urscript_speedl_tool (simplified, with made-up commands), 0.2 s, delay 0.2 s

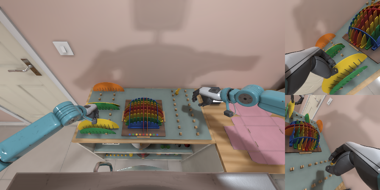R 297 510 350, -9 99 11, -63 -14 77, 20, tips 15 30 124, 21 64 125, 4 64 125. L -257 576 281, 0 99 -13, -1 -13 -99, 0, tips 15 -39 124, 21 -52 124, 4 -51 125. Base. Head 0 52. Camera 726, 0 79 62, 100 0 0

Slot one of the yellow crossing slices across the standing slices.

right: speedl(in_tool([0.000, 0.000, 0.000, 0.00, 0.00, 0.00]), a=5)
right: rq_move(203)
right: set_thumb([0.000, 0.000, 0.000])
right: set_index([0.000, 0.000, 0.000])
right: set_middle([0.000, 0.000, 0.000])
left: speedl(in_tool([0.029, -0.010, -0.012, 0.05, 0.01, 0.22]), a=5)
left: rq_move(255)
left: set_thumb([0.000, 0.000, 0.000])
left: set_index([0.000, 0.000, 0.000])
left: set_middle([0.000, 0.000, 0.000])
set_base([0.000, 0.000, 0.00])
set_head([0.00, 0.00])
